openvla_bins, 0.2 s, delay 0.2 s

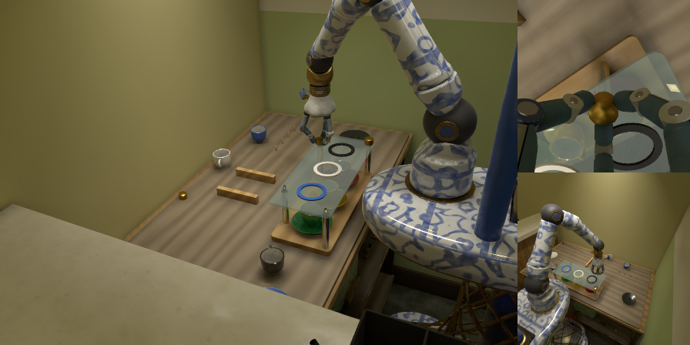R 186 -102 1409, 7 84 53, 100 -5 -6, 21, tips 0 -18 145, 15 10 146, -16 9 145. Base. Camera 839, -7 -84 -53

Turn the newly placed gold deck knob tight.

128 128 128 129 139 136 45 128 126 128 130 129 128 126 129 128 128 128 128
